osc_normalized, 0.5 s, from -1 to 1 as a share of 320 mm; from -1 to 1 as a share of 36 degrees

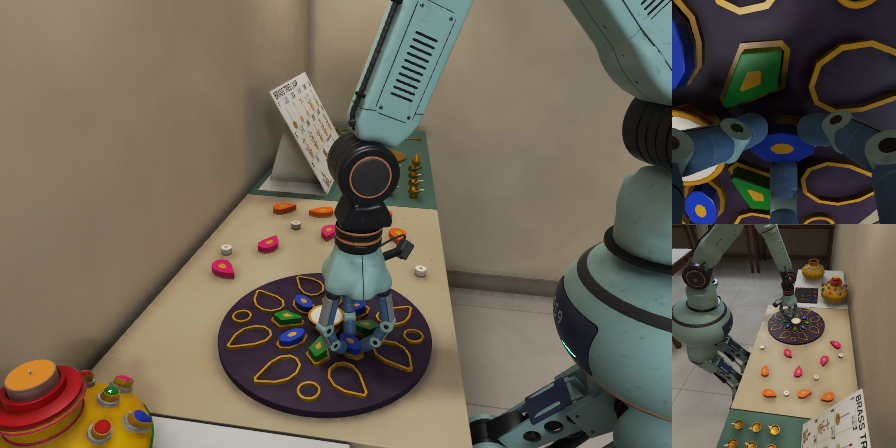R 375 99 792, 0 0 -100, -26 96 0, 23, tips 0 -20 146, 16 9 146, -18 10 146. Base. Camera 350 611 1209, 10 -90 -43, -99 -12 3

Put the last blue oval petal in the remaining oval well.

[-0.007, -0.019, 0.058, 0.000, 0.000, -0.007, 0.57, 0.000, -0.017, 0.004, 0.026, 0.014, 0.005, -0.021, 0.012, 0.005, 0.000, 0.000, 0.000]
